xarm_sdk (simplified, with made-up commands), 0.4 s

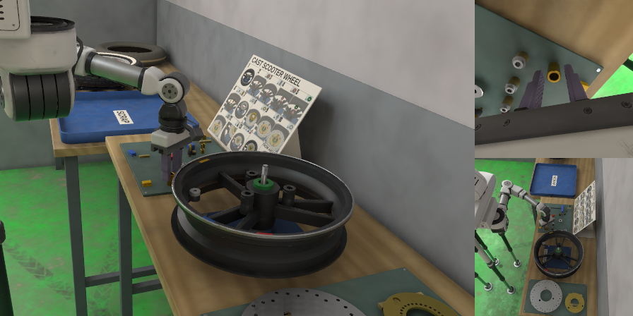R 532 206 33, 0 0 -100, -77 -63 0, 32. Base. Camera 249 -801 541, 38 83 -40, 92 -38 8
arm.set_servo_cartesian([531.7, 206.4, 32.7, 179.9, 0.1, -50.8])
arm.set_gripper_position(249)
base.move(0.0, 0.0, 0.0)

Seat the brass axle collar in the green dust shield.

arm.set_servo_cartesian([531.6, 206.6, 32.9, 180.0, 0.2, -50.8])
arm.set_gripper_position(2)
